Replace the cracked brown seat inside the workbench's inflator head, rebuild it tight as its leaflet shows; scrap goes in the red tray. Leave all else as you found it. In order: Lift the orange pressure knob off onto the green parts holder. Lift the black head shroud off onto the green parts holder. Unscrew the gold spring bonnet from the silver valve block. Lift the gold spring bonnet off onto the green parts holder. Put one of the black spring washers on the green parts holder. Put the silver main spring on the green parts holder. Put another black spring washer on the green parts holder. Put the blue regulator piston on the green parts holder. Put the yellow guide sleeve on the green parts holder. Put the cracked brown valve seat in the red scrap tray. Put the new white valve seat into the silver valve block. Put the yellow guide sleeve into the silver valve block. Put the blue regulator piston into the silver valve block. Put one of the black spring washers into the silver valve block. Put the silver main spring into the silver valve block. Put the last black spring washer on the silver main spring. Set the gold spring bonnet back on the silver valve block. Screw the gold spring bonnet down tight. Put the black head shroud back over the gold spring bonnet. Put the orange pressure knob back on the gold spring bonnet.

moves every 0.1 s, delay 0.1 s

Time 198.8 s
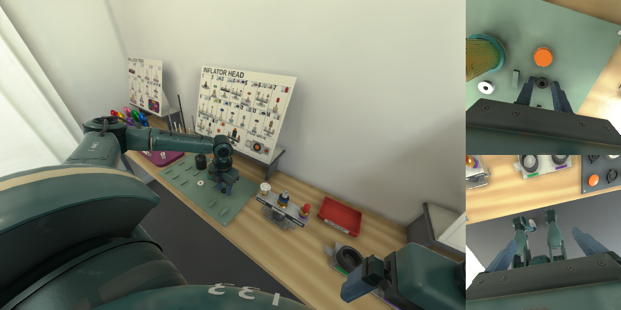C537 R553578259500600500579500438110e620537230 L492629356500600500578500438034e421554339

L498487501
L502473499
L506463496500500500493
L514457491e505488504
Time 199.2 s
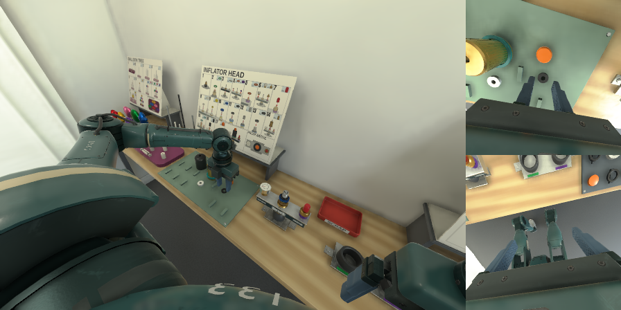C537 R553578259500600499579500438110e620537230 L492621356500600500578500438035e420552338

L522456488e515486509
L530460483
L536466479
L541473477
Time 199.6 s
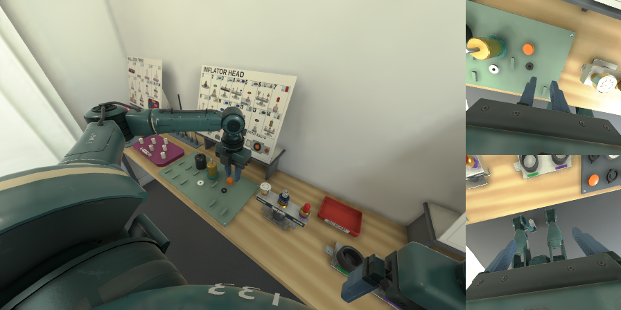C537 R553577259500600499579500438110e620536230 L503602350500600501578500438028e425547341

L544479476
L546484475
L546488474499500499500e547493508
L545493475e545494505
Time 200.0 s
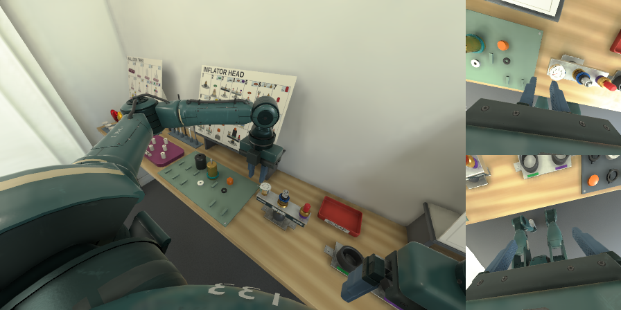C537 R553577259500600499579500438110e620536230 L522594340500600500578501438028e444544347

L541498477e544496501
L533503481
L525506486
L514511493
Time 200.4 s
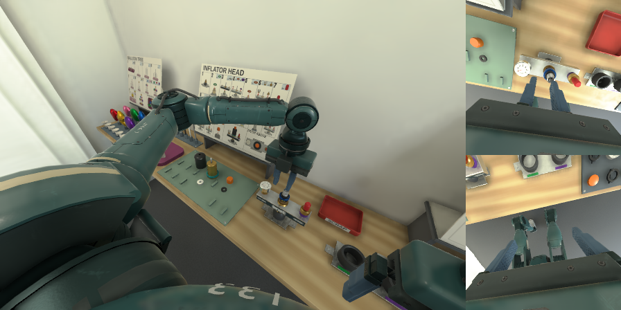C537 R553576259500600500579500438110e620536230 L538592330500600500578500438028e462541348

L504519498
L500516501
L499509500
L500503500
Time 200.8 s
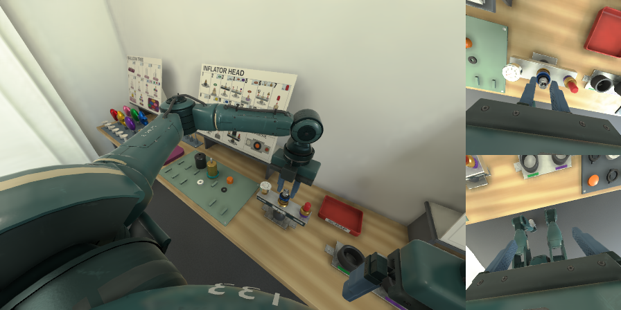C537 R553576259500600499579500438110e620536230 L540598329500600500578500438028e466544348

hold
hold
L500500500500500500472
hold
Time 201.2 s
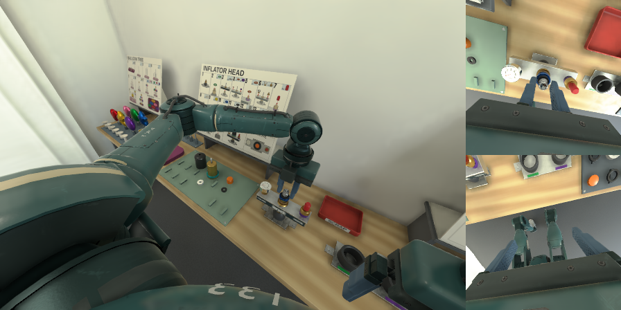C537 R553576259500600499579500438110e620536230 L540599329500600500578500438026e466545348

hold
hold
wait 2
L500495500
L500490500
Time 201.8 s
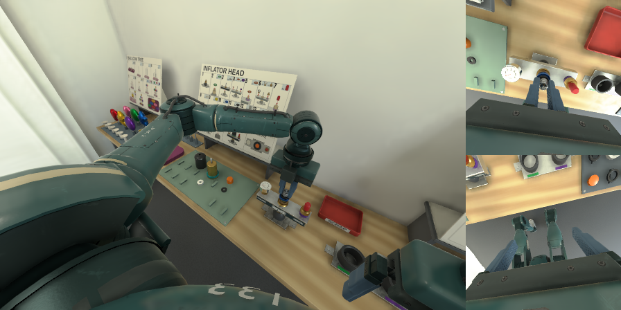C537 R553576259500600499579500438110e620536230 L540599329500600500578500438016e466545348

L500484500
L498481500
L490484503
L480491507
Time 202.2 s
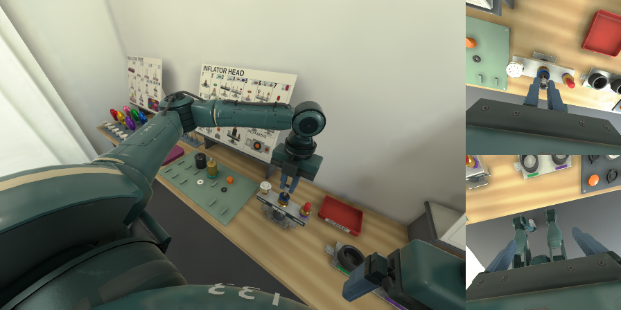C537 R553576259500600499579500438110e620536230 L540593329500600500578500438016e466542348

L468498512
L460503515
L457508516
L458513516e454505494
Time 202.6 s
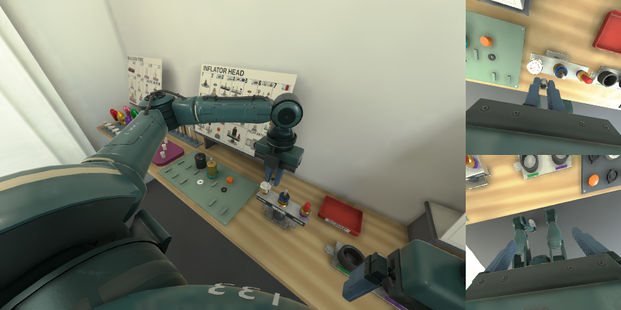C537 R553576259500600500579500438110e620536230 L527591334501600500578499438016e452542348

L460518515e458506492
L462523514e461508491
L466529513e466508489
L471534512
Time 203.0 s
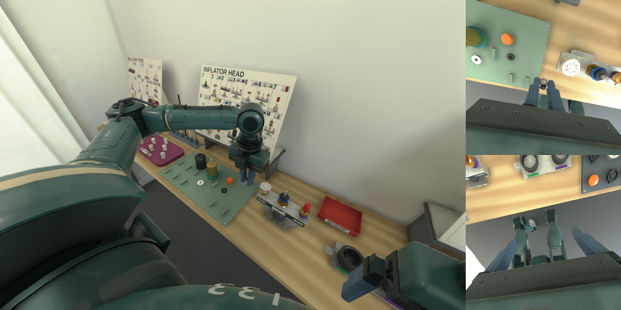C537 R553577259500600499579500438110e620536230 L510599341500600500578499438016e434546345

L477537509501500501500
L483540506
L491537504
L496530502
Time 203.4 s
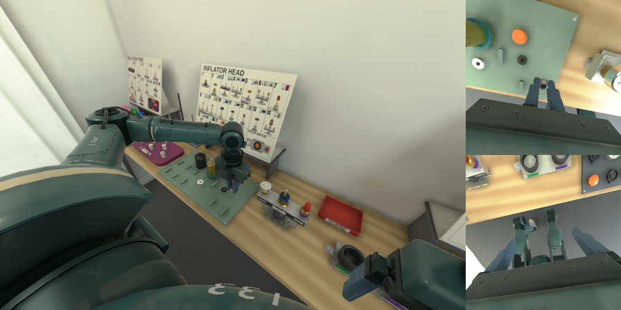C537 R553576259500600500579500438110e620536230 L499614345500600500578500438016e424550341

L498522501
L500516500
L500510500
L500505500
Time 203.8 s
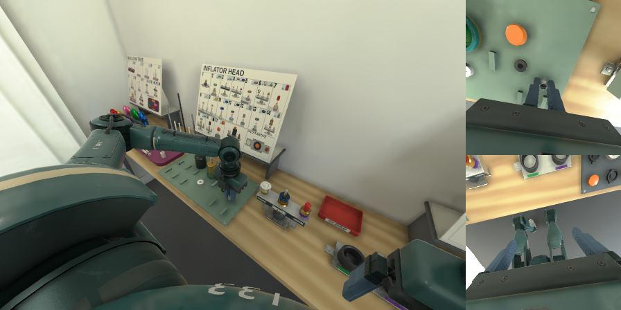C537 R553576259500600500579500438110e620536230 L498625345500600500578500438016e424553341

L500502500
hold
hold
L500500500
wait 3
L500500500500500500512
hold
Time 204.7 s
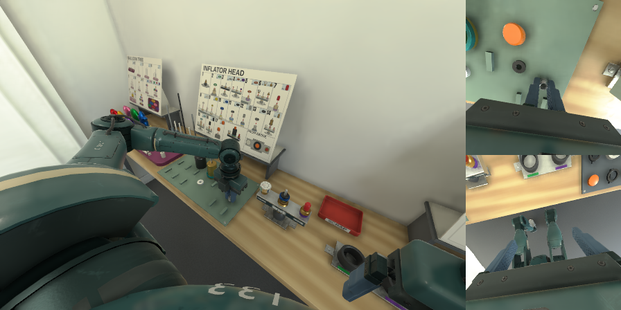C537 R553576259500600499579500438110e620536230 L498626345500600500578500438016e425554341

hold
hold
hold
hold
L500493500
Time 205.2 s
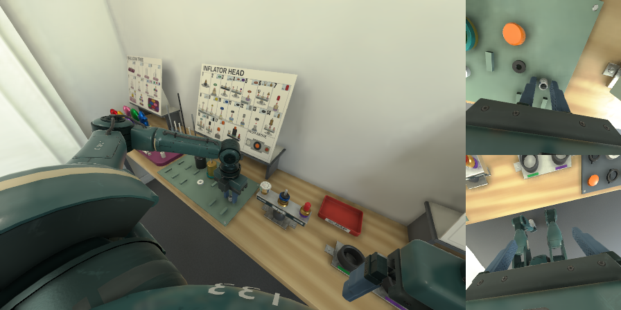C537 R553576259500600499579500438110e620536230 L498626345500600500578500438028e425554341

L500483500
L502471499
L506461497500500500507
L513456495
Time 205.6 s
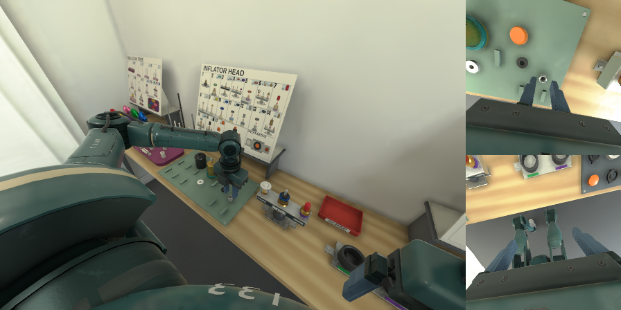C537 R553576259500600499579500438110e620536230 L499617345500600500578500438028e424552340

L521456492499501500500
Re500500500 L530460489e529486512
L537466486
L542473484
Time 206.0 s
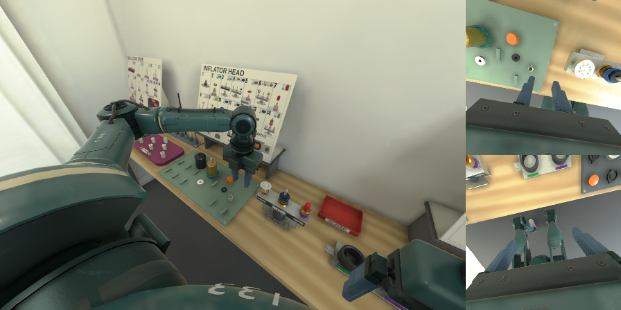C537 R553576259500600499579500438110e620536230 L509598341500600500578500437035e431547344

L545481483
L548488482
L548495482
L541504485e542498500
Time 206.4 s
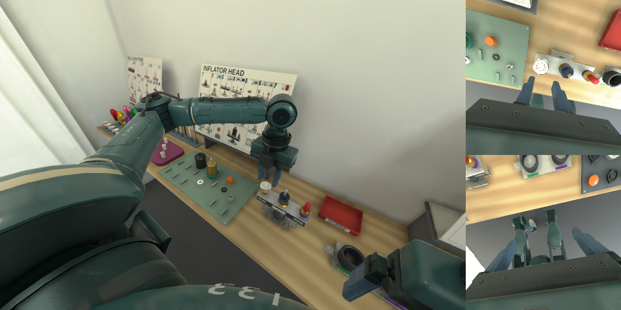C537 R553576259500600499579500438110e620536230 L529591333499600500578501437035e452543348

L530513489e531500498
L516519494e515506499
L506522498
L500518500
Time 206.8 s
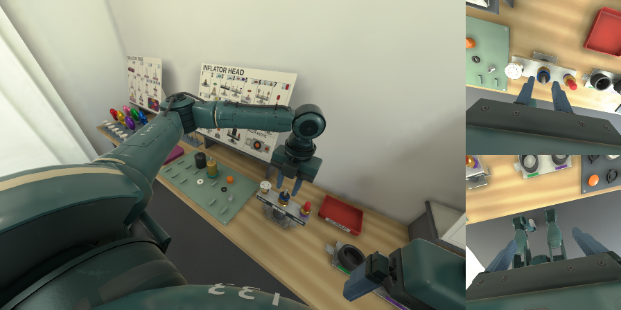C537 R553576259500600500579500438110e620536230 L540596329499600500578501437035e467543348

L500511500
L500504500
hold
hold
